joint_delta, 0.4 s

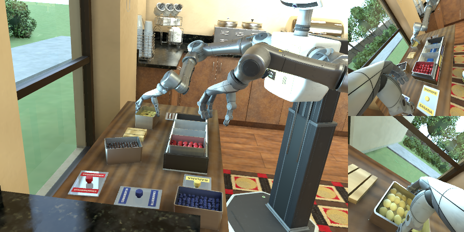R joints 59 57 -85 104 30 -72 107, 686 -293 69, 3 -2 -100, 88 -48 4, 101, tips 9 -7 134, 25 110 135, 6 109 136, -11 110 131. L joints 46 85 -34 113 109 -64 -23, 577 363 303, 0 0 -100, -50 86 0, 57, tips 13 -14 134, 25 -87 136, 7 -87 135, -11 -88 131. Torso joints 723. Base. Camera 971 1208 660, -26 -89 -37, -97 25 7

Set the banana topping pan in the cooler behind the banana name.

R506506504509507496493485t502549500i498473504m500484500r500492501 L499501501501501501500499t500500500i500500500m500500500r500500500 B500500500
